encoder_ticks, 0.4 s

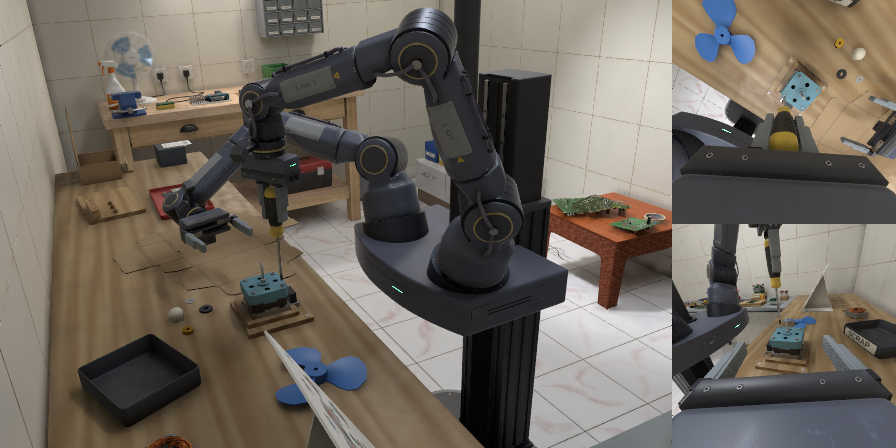R joints 46 63 35 73 21 93 56, 468 -208 131, -26 96 -7, 97 26 0, 110. L joints -31 32 11 90 -22 73 81, 407 -22 239, 0 0 -100, 50 -86 0, 29. Torso joints 500. Base. Camera 727 977 640, -38 -84 -38, -90 43 -5
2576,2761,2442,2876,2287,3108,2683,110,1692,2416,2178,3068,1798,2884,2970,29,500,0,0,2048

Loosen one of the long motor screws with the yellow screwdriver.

2576,2762,2441,2876,2287,3108,2683,110,1773,2438,2299,3058,1737,2909,2400,0,500,0,0,2048
